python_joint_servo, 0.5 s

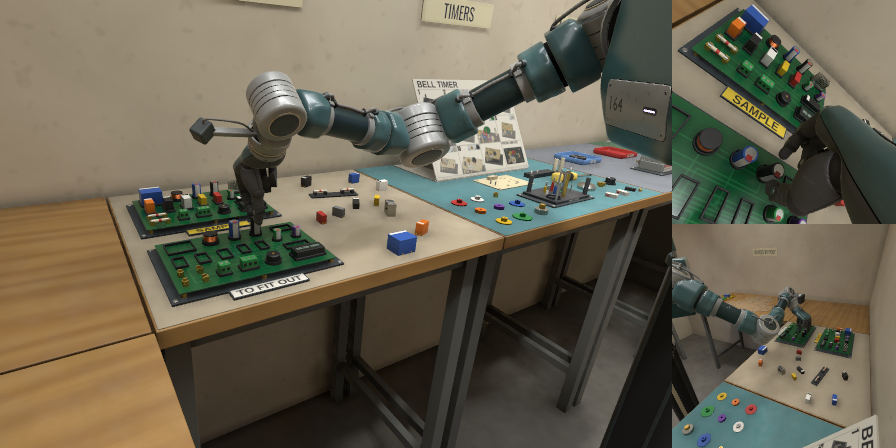R joints 52 16 -54 82 11 -112 89, 613 -103 907, -6 -4 -100, 59 -81 0, 14, tips 15 27 125, 15 68 125, 7 44 67, -10 41 60, -22 40 54. Torso joints 731. Base. Camera 398 572 1178, 9 -92 -38, -99 -12 5
arm.servo_j([0.913, 0.281, -0.943, 1.432, 0.194, -1.957, 1.555])
arm.gripper.move(0.014)
arm.move_thumb(0.015, 0.027, 0.125)
arm.move_index(0.015, 0.068, 0.125)
arm.move_middle(0.007, 0.044, 0.067)
arm.move_ring(-0.010, 0.041, 0.060)
arm.move_little(-0.022, 0.040, 0.054)
torso.move(0.731)
base.move(0.000, 0.000, 0.000)

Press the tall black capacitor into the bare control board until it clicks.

arm.servo_j([0.898, 0.321, -0.934, 1.510, 0.205, -1.933, 1.604])
arm.move_thumb(0.015, 0.026, 0.125)
arm.move_index(0.014, 0.067, 0.126)
arm.move_middle(0.006, 0.043, 0.073)
arm.move_ring(-0.010, 0.040, 0.066)
arm.move_little(-0.021, 0.040, 0.058)
torso.move(0.730)
